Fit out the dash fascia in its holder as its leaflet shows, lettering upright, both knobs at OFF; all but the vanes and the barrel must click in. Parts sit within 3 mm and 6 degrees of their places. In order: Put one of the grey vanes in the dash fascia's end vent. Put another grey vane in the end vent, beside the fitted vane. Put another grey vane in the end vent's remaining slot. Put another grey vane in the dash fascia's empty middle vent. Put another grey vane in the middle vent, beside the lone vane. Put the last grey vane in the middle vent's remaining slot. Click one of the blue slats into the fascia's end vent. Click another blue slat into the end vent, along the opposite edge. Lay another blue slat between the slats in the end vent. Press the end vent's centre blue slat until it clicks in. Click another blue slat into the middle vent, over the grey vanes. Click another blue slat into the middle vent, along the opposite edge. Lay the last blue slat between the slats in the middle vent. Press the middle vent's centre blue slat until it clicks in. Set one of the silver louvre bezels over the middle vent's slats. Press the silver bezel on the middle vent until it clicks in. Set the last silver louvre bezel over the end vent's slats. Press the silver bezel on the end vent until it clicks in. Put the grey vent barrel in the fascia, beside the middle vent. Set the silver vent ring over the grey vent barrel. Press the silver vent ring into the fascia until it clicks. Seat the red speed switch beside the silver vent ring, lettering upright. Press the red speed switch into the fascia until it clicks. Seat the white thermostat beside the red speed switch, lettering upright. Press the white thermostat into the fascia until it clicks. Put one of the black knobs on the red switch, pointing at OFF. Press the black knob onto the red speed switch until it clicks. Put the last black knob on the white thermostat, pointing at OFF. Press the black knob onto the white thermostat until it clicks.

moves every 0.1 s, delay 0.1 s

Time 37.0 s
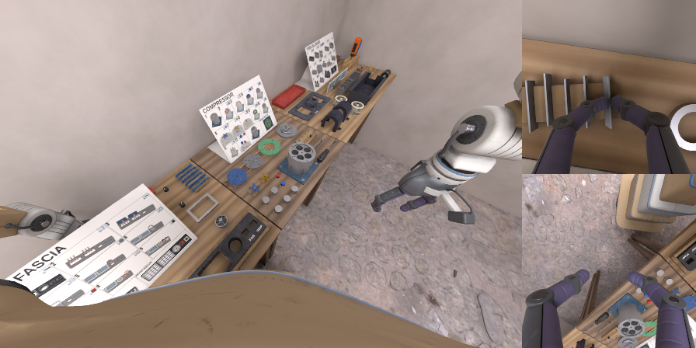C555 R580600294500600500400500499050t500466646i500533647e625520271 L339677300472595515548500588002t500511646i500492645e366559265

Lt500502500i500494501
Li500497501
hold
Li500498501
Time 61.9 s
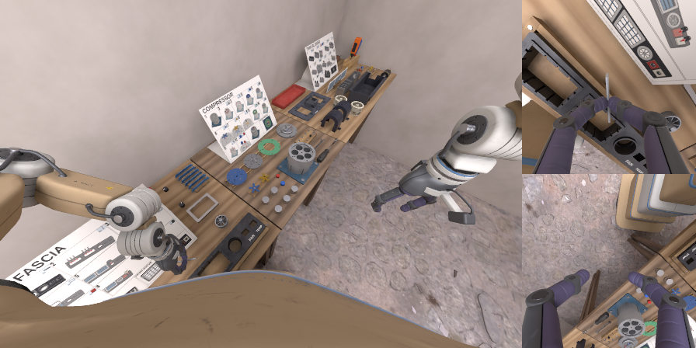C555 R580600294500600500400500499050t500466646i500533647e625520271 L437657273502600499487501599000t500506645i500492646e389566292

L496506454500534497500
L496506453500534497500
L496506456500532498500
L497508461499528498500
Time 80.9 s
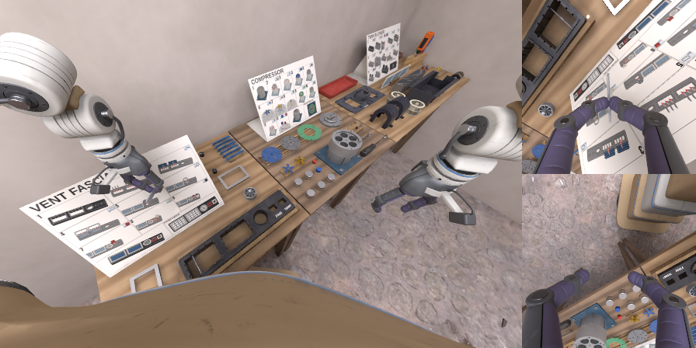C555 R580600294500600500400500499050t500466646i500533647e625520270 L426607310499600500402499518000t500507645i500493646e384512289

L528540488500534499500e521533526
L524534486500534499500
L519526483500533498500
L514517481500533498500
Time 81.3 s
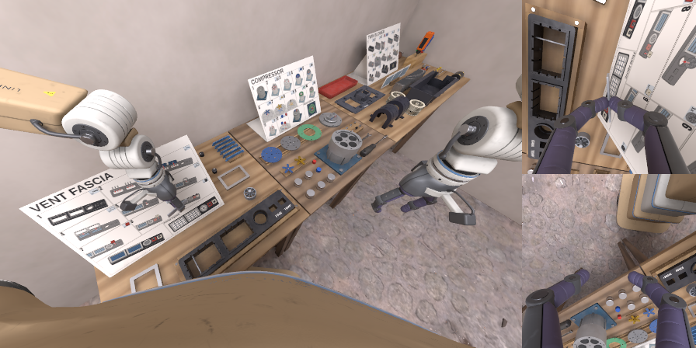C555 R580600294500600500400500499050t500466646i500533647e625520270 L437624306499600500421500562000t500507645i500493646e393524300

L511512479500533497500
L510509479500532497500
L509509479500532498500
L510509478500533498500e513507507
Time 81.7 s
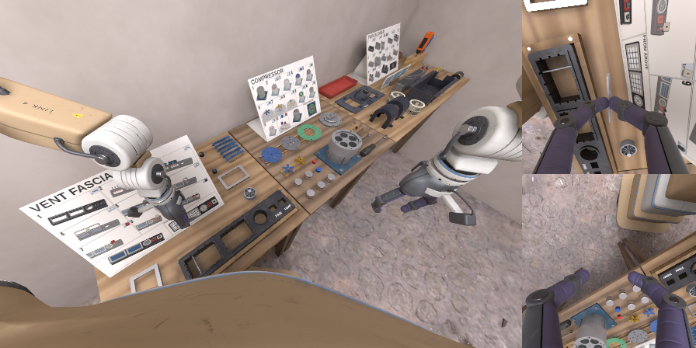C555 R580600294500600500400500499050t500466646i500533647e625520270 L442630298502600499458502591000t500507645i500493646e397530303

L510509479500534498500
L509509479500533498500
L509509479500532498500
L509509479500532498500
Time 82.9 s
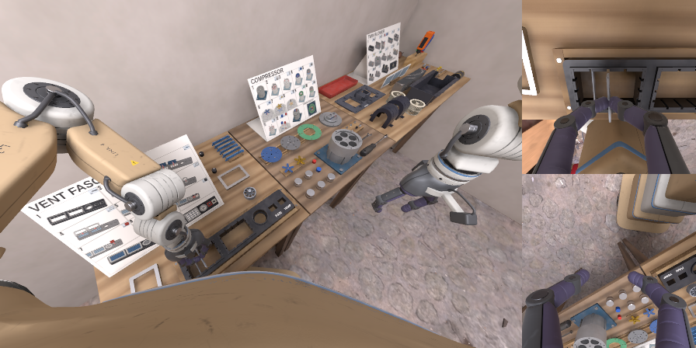C555 R580600294500600500400500499050t500466646i500533647e625520270 L454643275505600493578500562000t500507645i500493646e414547309

L499504499e496507497
Le498502498
hold
hold
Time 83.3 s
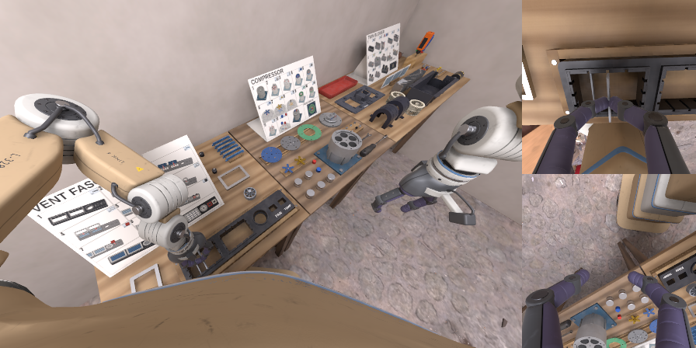C555 R580600294500600500400500499050t500466646i500533647e625520270 L454647274505600493579500561000t500507645i500493646e413551308

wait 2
L498500500
hold
L498500499
L499499499
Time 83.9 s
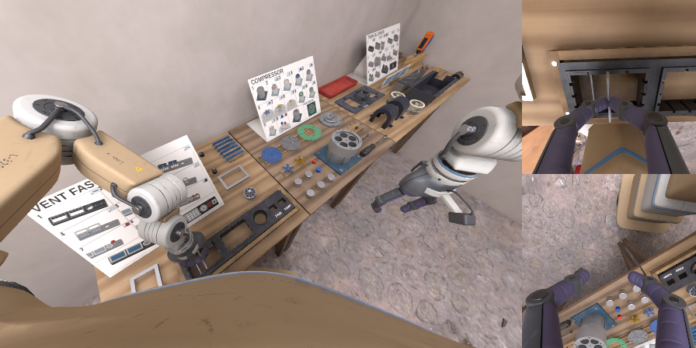C555 R580600294500600500400500499050t500466646i500533647e625520270 L454647275505600493579500562000t500507645i500493646e412551307

hold
L500499499500501501500
L500500500499501503500
L500500500497501505500
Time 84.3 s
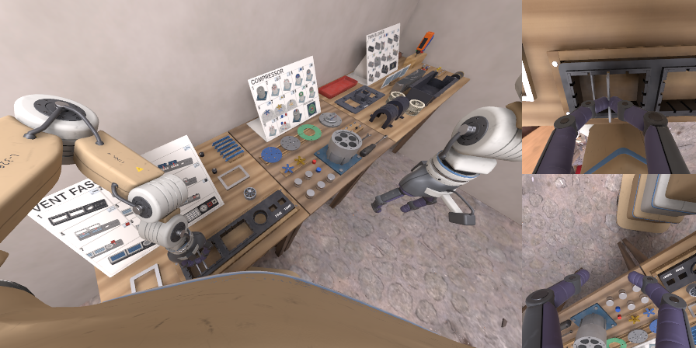C555 R580600294500600500400500499050t500466646i500533647e625520270 L454647274504600493579501561000t500507645i500493646e412551308

L500500500
L500501499
L499502499
L499502499500500500500
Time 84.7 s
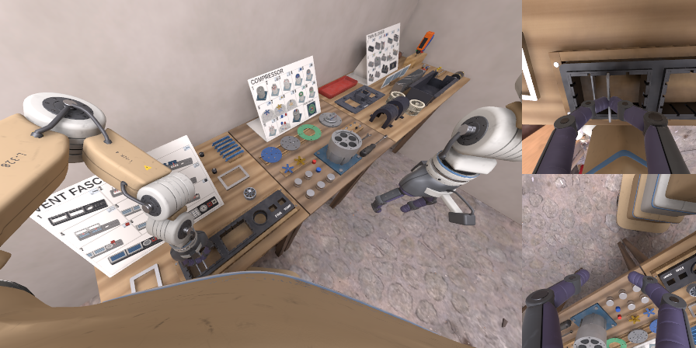C555 R580600294500600500400500499050t500466646i500533647e625520270 L453648275500600490580506560000t500507645i500493646e415551308

hold
hold
hold
L499505499t500493497i500512495
L499511499t500499500i500501500
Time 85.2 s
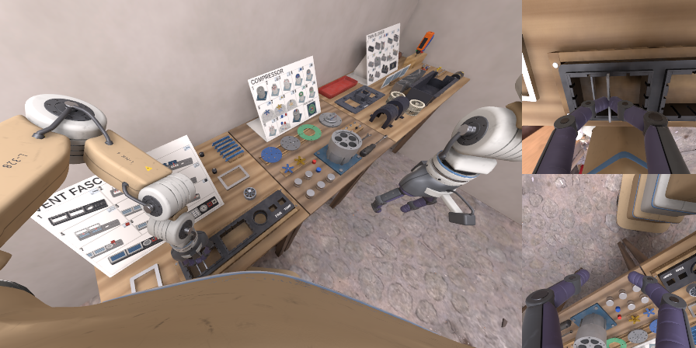C555 R580600294500600500400500499050t500466646i500533647e625520270 L453648275500600490579506560000t500507645i500493646e416552308

L499512499t500502500i500498500
L499510499t500504500i500496500
hold
hold
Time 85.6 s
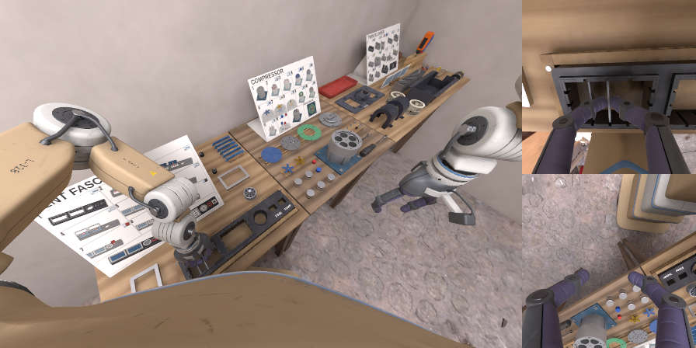C555 R580600294500600500400500499050t500466646i500533647e625520270 L453653275500599490579506560002t500510646i500491646e415555307

Lt500501500
Lt500501500i500499500
Lt500501500i500499500
Li500499500
L499498499t500501500i500499500
L500490499503500500500
L500479499505499500500
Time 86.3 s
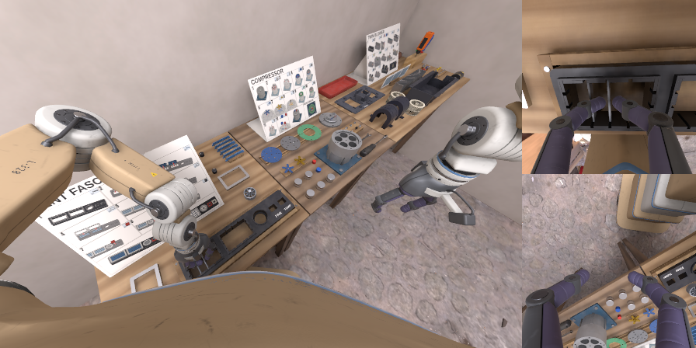C555 R580600294500600500400500499050t500466646i500533647e625520270 L453653275500600490579506560008t500513646i500488646e415556307

L498468503507493501500
L496463508507486501500
L494468514504477501500
L493475518501471501500
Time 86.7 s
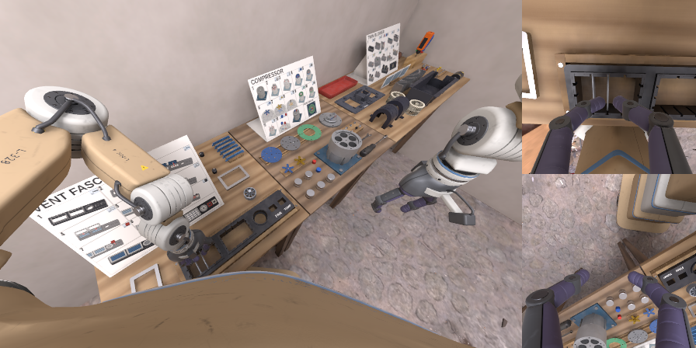C555 R580600294500600500400500499050t500466646i500533647e625520270 L453642277500600499573500568009t500513646i500487646e418547309

L492479521500467501500
Re499501501 L492480521500467501500e481474496
L492480521500468500500e482474494
L492480520500468500500e480479492
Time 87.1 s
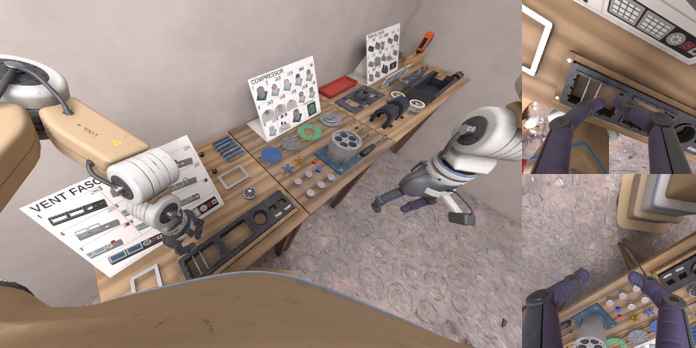C555 R580600294500600500400500499050t500466646i500533647e625520270 L450633285500600500536500593009t500513646i500487646e411536309

L492480521500467500500e480482491
L492480521500467500500e482482491
L492479521500468500500
L490479521500468500500
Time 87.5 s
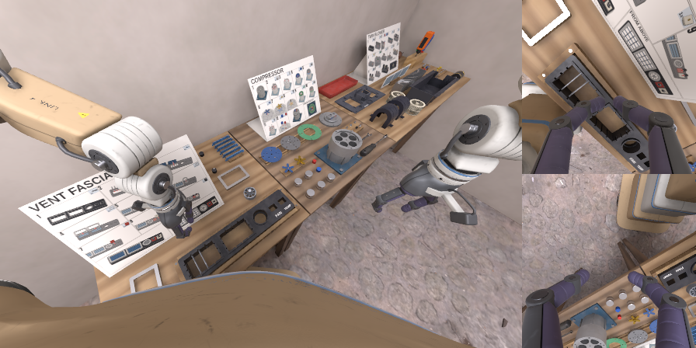C555 R580600294500600500400500499050t500466646i500533647e625520270 L447625294500600500490500600009t500513646i500487646e403527305

L485477520500468500500
L479474520501468500500
L474472519500468501500
L471471518500468501500
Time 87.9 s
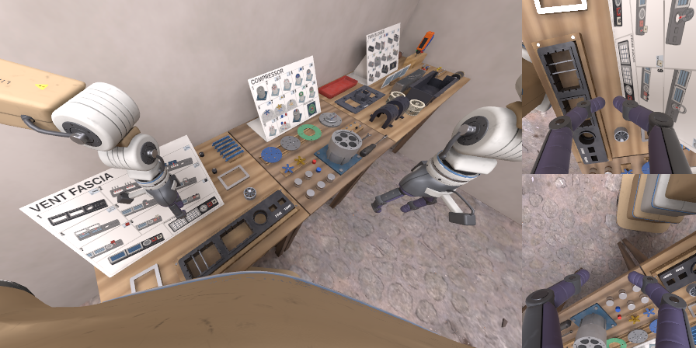C555 R580600294500600500400500499050t500466646i500533647e625520270 L441615303500600500446500584009t500513646i500487646e394521299

L470471519500468500500e478485478
L469471519500468500500e483480478
L469469519500467501500e487481480
L470469519500467501500e490486484
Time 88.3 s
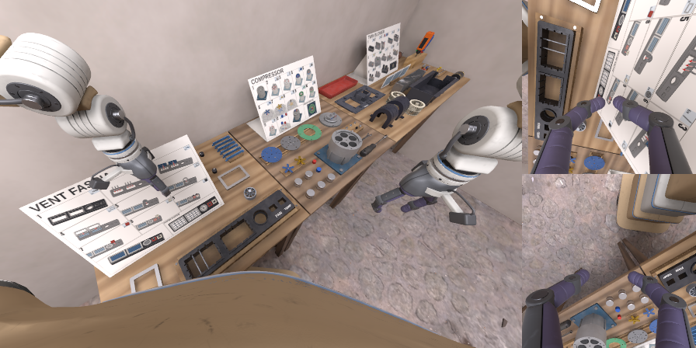C555 R580600294500600500400500499050t500466646i500533647e625520270 L429603312500600500414500551009t500513646i500487646e384514290

L470471519500468501500e494485486
L470471519500468501500e498483488
L470470519500468501500e502481489
L469472519500469501500e504485493
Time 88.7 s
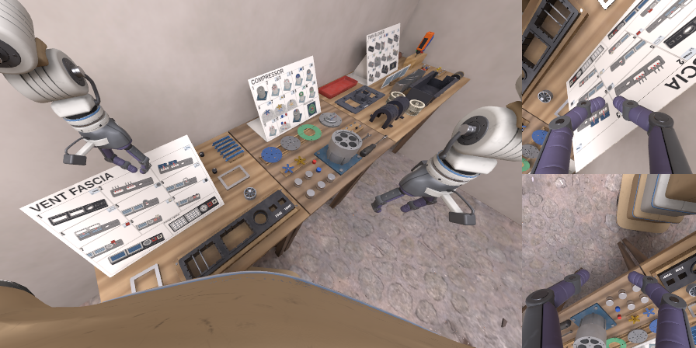C555 R580600294500600500400500499050t500466646i500533647e625520270 L416591320500600500400500505009t500513646i500487646e380508283

L464482521501470501500e503494499
L459497523501472501500e501504505
L457515523500478501500e501512510
L455528522500483501500
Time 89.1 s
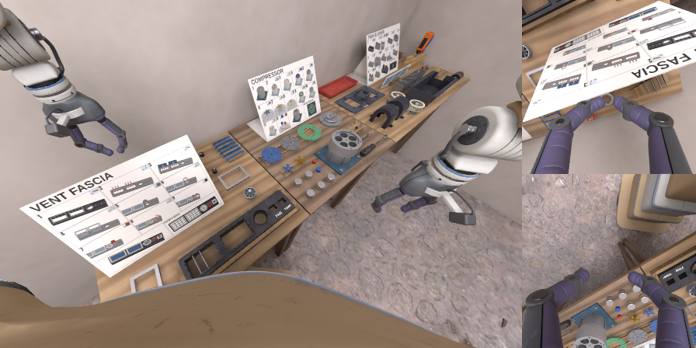C555 R580600294500600500400500499050t500466646i500533647e625520271 L402584329500600500407500463009t500513646i500487646e380505281

L456535521501487501500
L455538521501487501500
L458539517501488501500e505532520
L460543513501489502500e504540519
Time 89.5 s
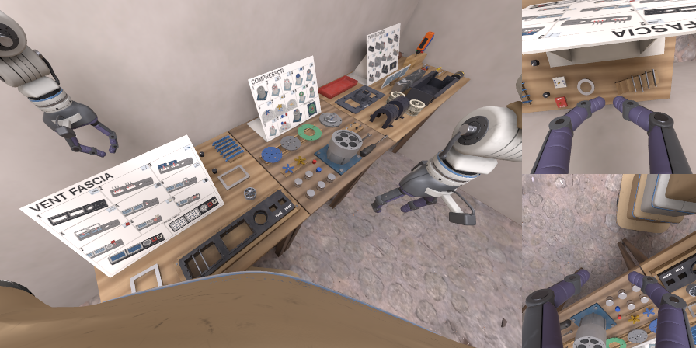C555 R580600294500600500400500499050t500466646i500533647e625520270 L383597339501600499418500443009t500513646i500487646e381513286

L466548504501491502500e501540513
L470554496501492501500e497542507
L474555491501493501500e498543504
L476555490501493501500e502544504
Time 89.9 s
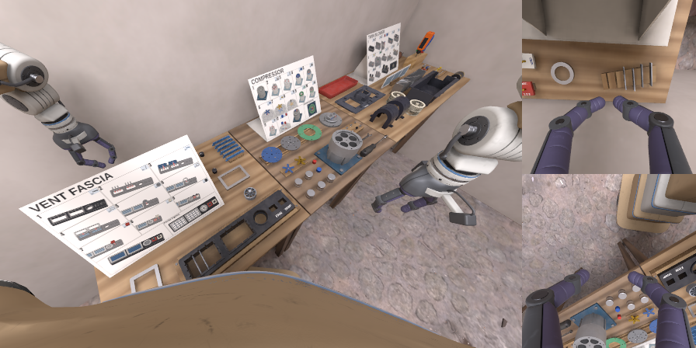C555 R580600294500600500400500499050t500466646i500533647e625520270 L369617342500600499427500431009t500513646i500487646e382529292

L479555489502494502500e502542501
L482552490503495503500
L490543493505497504500
L498537495505499505500
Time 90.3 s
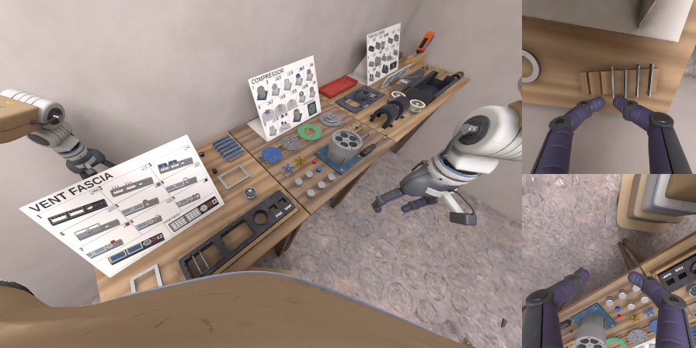C555 R580600294500600500400500499050t500466646i500533647e626520270 L359639339498600501434499425009t500513646i500487646e382545292

L501526497
L501517498502501502500
L501508499
hold
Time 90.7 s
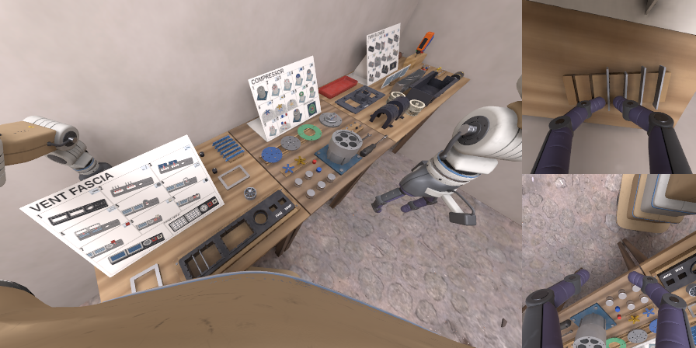C555 R580600294500600500400500499050t500466646i500533647e626520270 L358651338494600505435500424009t500513646i500487646e382552291

hold
hold
hold
hold
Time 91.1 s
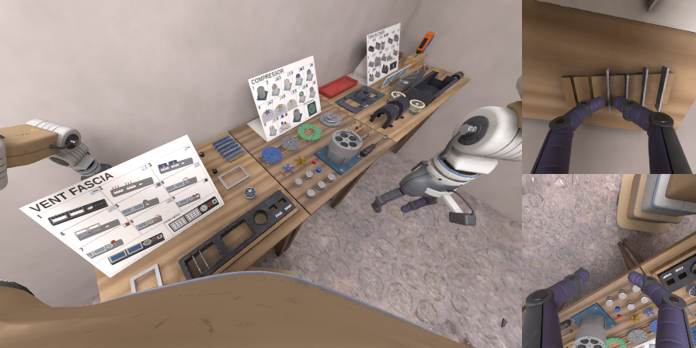C555 R580600294500600500400500499050t500466646i500533647e626520270 L358652338494600505435500424009t500513646i500487646e382553290

L503497498
hold
L503497498
hold
hold
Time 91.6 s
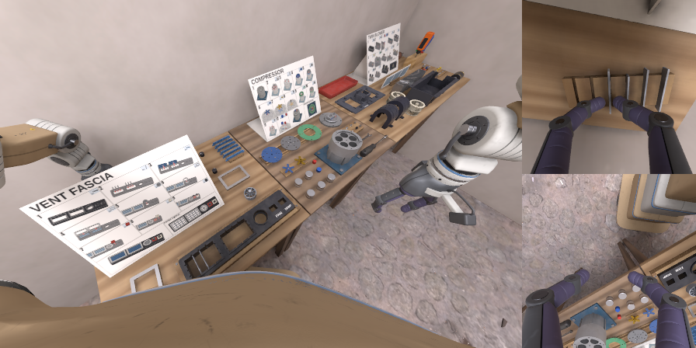C555 R580600294500600500400500499050t500466646i500533647e626520270 L358652338494600505435500424009t500513646i500487646e381553290

L501504498
L502509498
L502510498
L501507498
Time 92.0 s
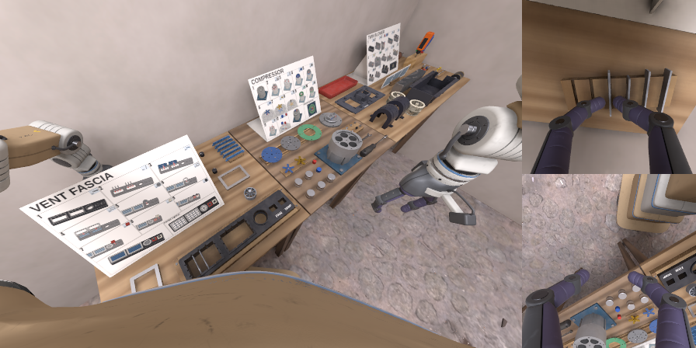C555 R580600294500600500400500499050t500466646i500533647e626520270 L359654338494600505434500424009t500513646i500487646e382554291

L501503498
L501500498
hold
hold
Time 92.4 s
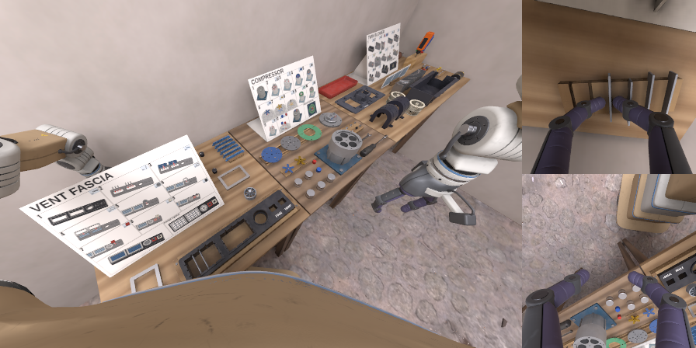C555 R580600294500600500400500499050t500466646i500533647e625520270 L359656338494600505435500424009t500513646i500488646e384556291

Lt500496500i500504500
hold
Lt500496500i500504500
Lt500496500i500504500
Lt500496500i500504500
Lt500500499i500501500
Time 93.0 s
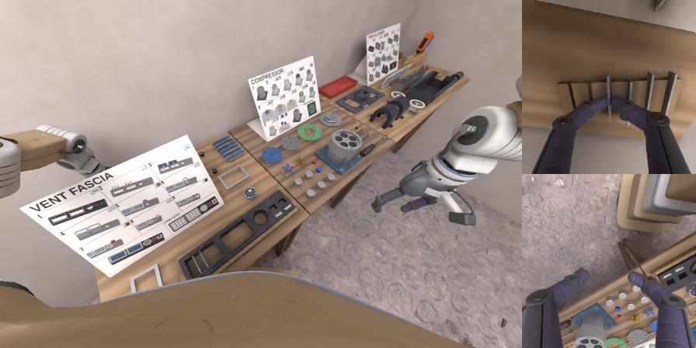C555 R580600294500600500400500499050t500466646i500533647e625520270 L358656338493600505435500424001t500509646i500491646e384556291

Lt500495497i500509495
Lt500489494i500517491
Lt500485492i500521488
Lt500485493i500520489
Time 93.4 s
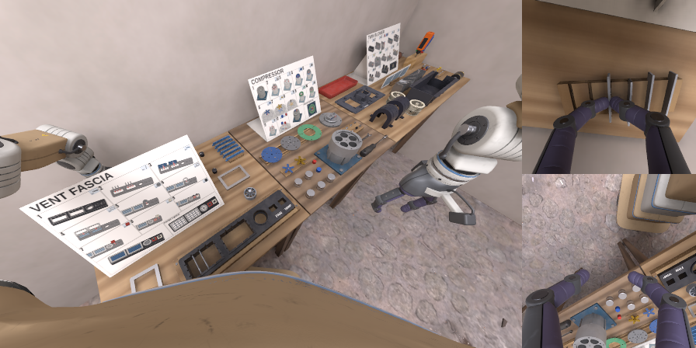C555 R580600294500600500400500499050t500466646i500533647e625520270 L359656338493600505435500424000t500508645i500493645e384556291

L501494498t500486494
L501486498499500499500
L501472499498501498500
L503458499497501496500
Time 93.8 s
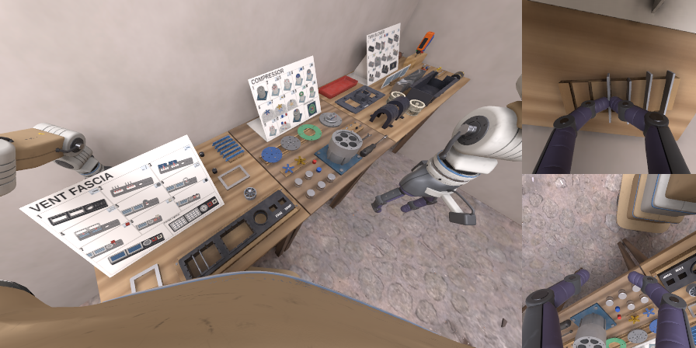C555 R580600294500600500400500499050t500466646i500533647e626520270 L359654338494600505434500424000t500507645i500494645e383555291

L507447500496504495500
L513443501497508497500
L518442502498512499500
L521442503498514499500
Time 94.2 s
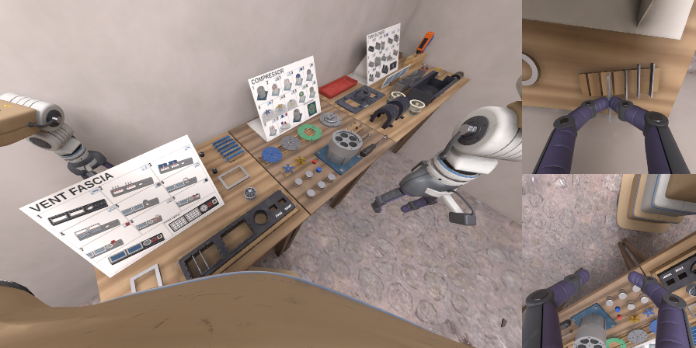C555 R580600294500600500400500499050t500466646i500533647e626520270 L361635339499600501430500429000t500507645i500494645e380543291

L522442504499515499500e505463502
L523440504499515500500e508463503
L524442502499516500500
L527444500499516500500e512467503
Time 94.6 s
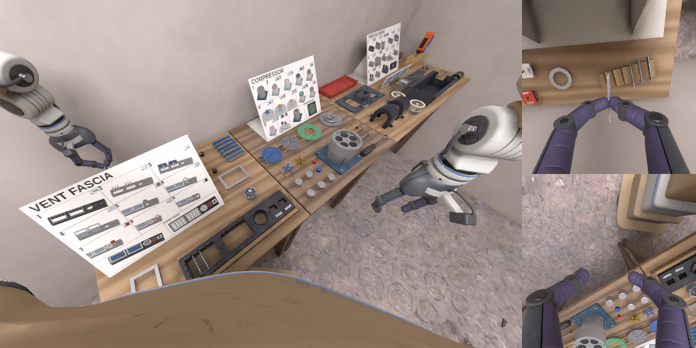C555 R580600294500600500400500499050t500466646i500533647e626520270 L369611341500600501417500445000t500507645i500494645e379527289

L533450495499518500500e511464498
L541458488499520500500e507465492
L547464482499521500500e506468490
L550467480499522500500e508471491
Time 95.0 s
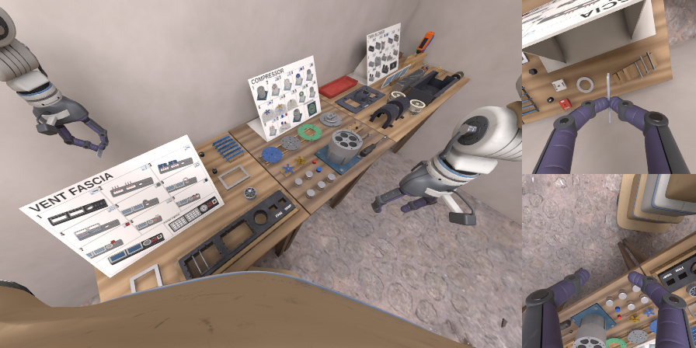C555 R580600294500600500400500499050t500466646i500533647e625520270 L382592340499600501405500468000t500507645i500494645e381513286

L551471479499523500500e512471492
L551475478499525499500e513473493
L546488476499527499500e509483496
L537506476499529499500e502496499
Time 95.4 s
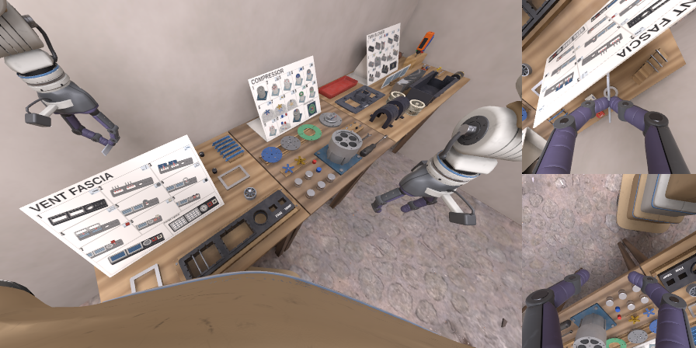C555 R580600294500600500400500499050t500466646i500533647e625520270 L402580332499600501400499500000t500507645i500494645e384501281

L529520476499532499500
L524526477499532499500
L523529477499532499500
L523529477499532499500
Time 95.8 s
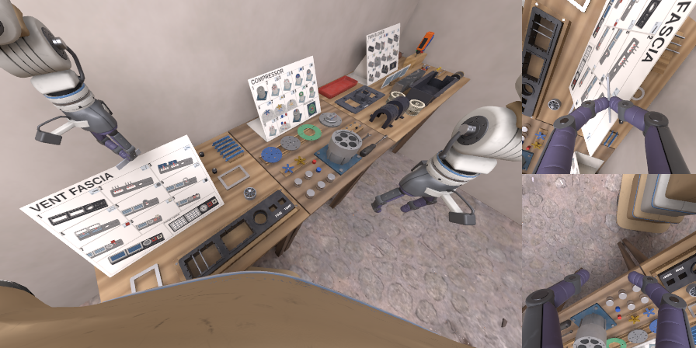C555 R580600294500600500400500499050t500466646i500533647e625520270 L415586323499600501409498542000t500507645i500494645e383502281

L523528477499532499500
L523529476500532499500e503517514
L522528477500531499500e504520516
L523529476500532499500
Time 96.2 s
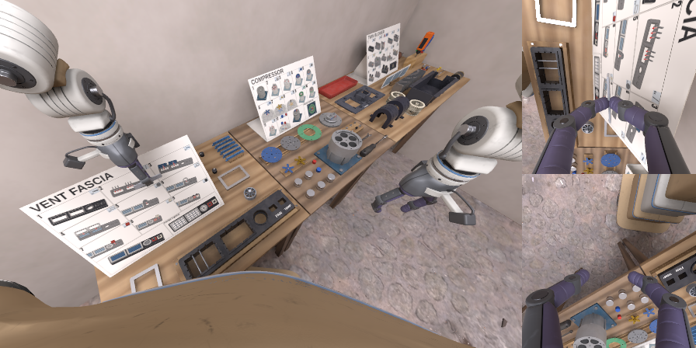C555 R580600294500600500400500499050t500466646i500533647e625520270 L424599314499600500438499578000t500507645i500494645e384507286

L523528476500532499500
L523528475499532498500e512523520
L523528475499531498500e514527521
L524529474499532497500e518525520
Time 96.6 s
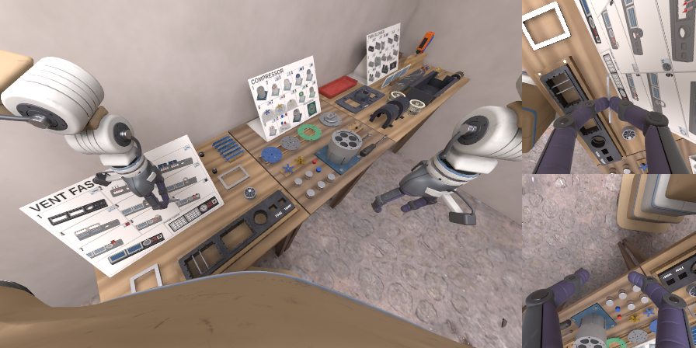C555 R580600294500600500400500499050t500466646i500533647e625520270 L434611304500600500479500598000t500507645i500494645e389514294

L525528474500532497500e523522520
L525528473500532497500e526524520
L525529473499532497500e530528519
L524528474499531497500e529529516
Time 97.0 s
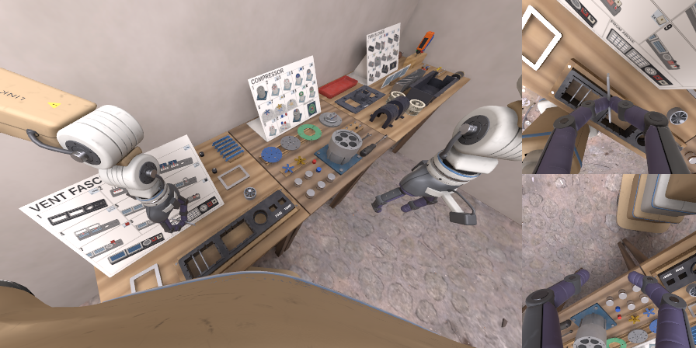C555 R580600294500600500400500499050t500466646i500533647e625520270 L444624293502600498526501597000t500507645i500494645e399525303

L524528474499531497500e532529514
L522526475500529497500
L519525478500525498500
L515523483500520498500
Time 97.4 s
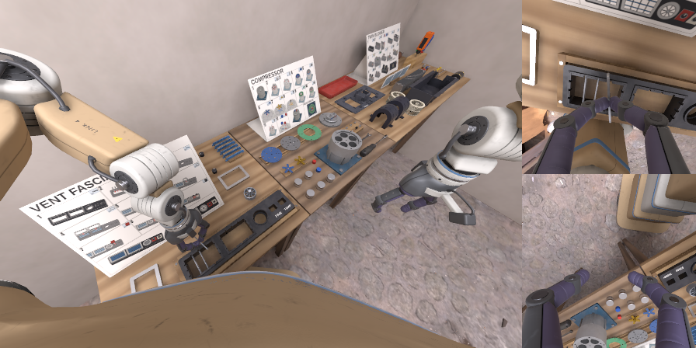C555 R580600294500600500400500499050t500466646i500533647e625520270 L454636283504600495565501576000t500507645i500494645e413537309

L509521489500513499500
L503517494500506499500
L500510498
L499504499
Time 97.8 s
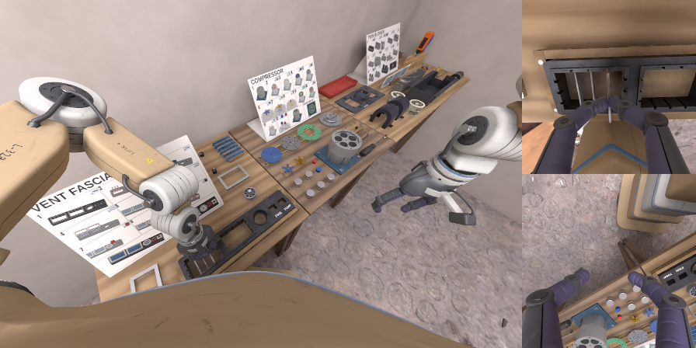C555 R580600294500600500400500499050t500466646i500533647e625520270 L459645278504600493579501561000t500507645i500494645e419546310

hold
hold
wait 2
L498499500
Lt500486492i500519490
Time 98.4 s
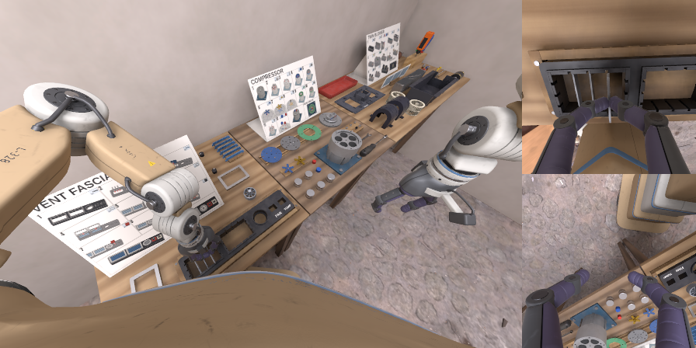C555 R580600294500600500400500499050t500466646i500533647e625520270 L459646278505600493579500561000t500507645i500494645e419548309

hold
hold
L499501499499500501500
L498502499
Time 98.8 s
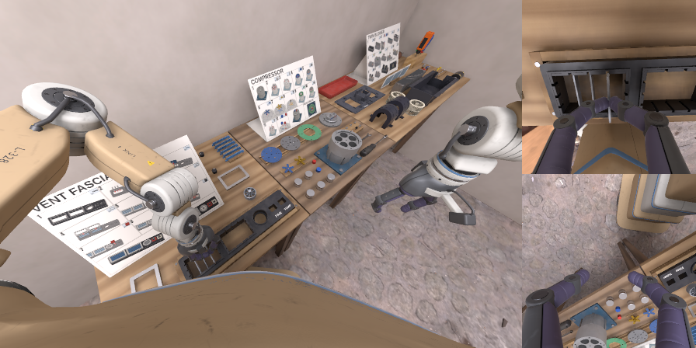C555 R580600294500600500400500499050t500466646i500533647e625520270 L459647279505600493579500561000t500507645i500493645e418548309

L498502499
L499502499
L499502499
L499501499
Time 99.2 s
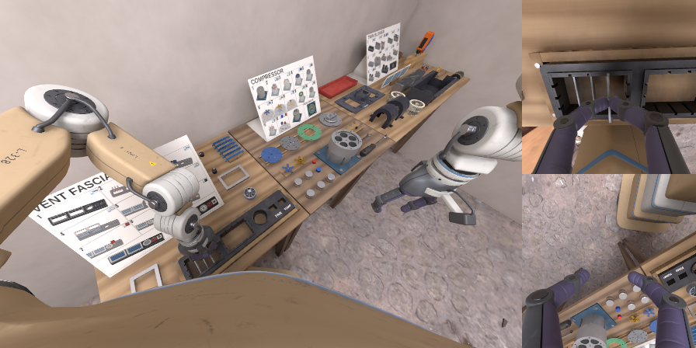C555 R580600294500600500400500499050t500466646i500533647e625520270 L458648279504600492579502561000t500507645i500493645e418548309

L499500499
hold
hold
L499503499t500490495i500515493
L499506499t500496498i500505498
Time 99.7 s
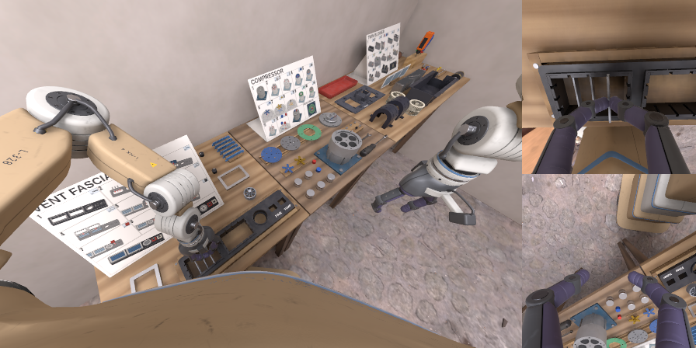C555 R580600294500600500400500499050t500466646i500533647e625520270 L458648279504600492579502561000t500507645i500493645e418549309

L499507499t500501500i500499500
L499506499t500503500i500497500e498509497
Lt500502500e497506498
hold
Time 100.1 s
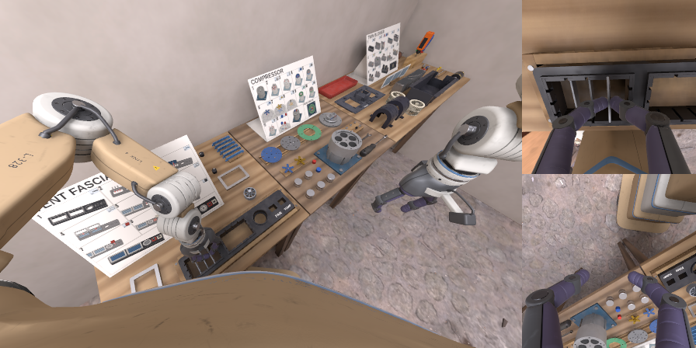C555 R580600294500600500400500499050t500466646i500533647e625520270 L458651278504600492579502561001t500509645i500491646e418552309

L500499499i500499500
Lt500502501i500498501
Li500498501
Lt500502501i500498501
L499497498t500502500i500498500
